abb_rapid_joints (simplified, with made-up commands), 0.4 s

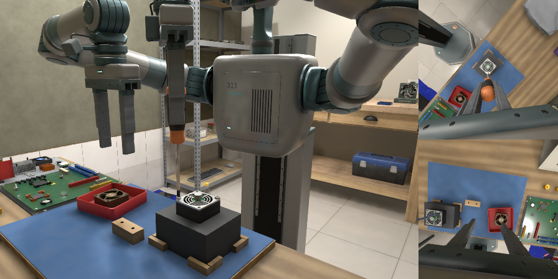R joints 109 31 -89 110 -72 94 -95, 531 -111 183, 0 0 -100, -10 -99 0, 74. L joints 110 23 -80 99 111 -104 -146, 545 67 262, 0 0 -100, 71 70 1, 29. Torso joints 572. Base. Camera 941 401 340, -81 -54 -23, -56 83 0
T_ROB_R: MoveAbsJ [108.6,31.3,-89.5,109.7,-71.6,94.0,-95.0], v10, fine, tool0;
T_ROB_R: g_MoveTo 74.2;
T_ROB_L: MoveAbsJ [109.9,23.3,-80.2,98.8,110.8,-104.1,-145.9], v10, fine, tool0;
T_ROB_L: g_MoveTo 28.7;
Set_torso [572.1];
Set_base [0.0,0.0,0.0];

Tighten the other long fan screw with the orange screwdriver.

T_ROB_R: MoveAbsJ [108.7,31.3,-89.4,109.7,-71.6,94.0,-95.0], v10, fine, tool0;
T_ROB_L: MoveAbsJ [116.1,23.7,-88.2,97.8,115.4,-98.6,-116.8], v80, fine, tool0;
T_ROB_L: g_MoveTo 0.0;
